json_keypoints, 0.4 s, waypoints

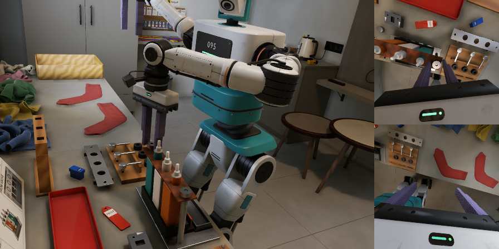R 330 -282 1194, 0 0 -100, 0 -100 0, 128. L 461 182 946, 0 0 -100, 29 -96 0, 37. Base. Camera 845 884 1362, -53 -75 -40, -84 54 10
{"right": {"points": [329.9, -282.4, 1313.9, 329.9, -208.5, 1193.9, 329.9, -356.5, 1193.9]}, "left": {"points": [460.0, 182.5, 1065.8, 468.8, 154.9, 945.9, 452.3, 209.5, 945.6]}, "base": [0.0, 0.0, 0.000]}

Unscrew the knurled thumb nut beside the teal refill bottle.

{"right": {"points": [330.2, -282.7, 1313.8, 330.2, -208.7, 1193.8, 330.2, -356.7, 1193.8]}, "left": {"points": [460.0, 182.5, 1065.9, 463.4, 172.6, 945.9, 457.6, 191.8, 945.8]}}
